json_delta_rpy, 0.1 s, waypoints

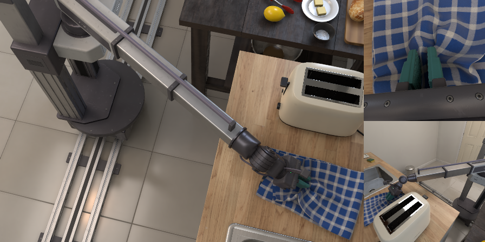R 948 -447 181, 82 -7 -57, -8 -100 1, 13. Camera 683 -901 1648, -11 36 -93, 97 23 -2

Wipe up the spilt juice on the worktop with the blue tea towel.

{"arm": {"position": {"x": 0.1, "y": -0.1, "z": 0.5}, "rotation": {"roll": 0.0, "pitch": 0.0, "yaw": -0.2}, "grip": 0.40}}
